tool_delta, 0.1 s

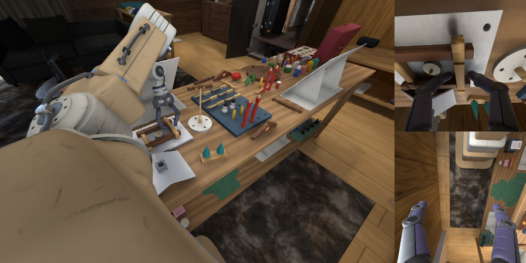R 382 232 -34, 0 100 0, -57 0 82, 126, tips 0 -74 146, 0 74 147. L -124 487 524, 18 94 -29, 84 0 54, 29, tips 0 23 146, 0 -23 146. Base. Head 55 45. Camera 537, 0 71 70, 100 0 0

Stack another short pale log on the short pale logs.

R500500500500500500500 L498499495500500500501t500500500i500500500 B500500500
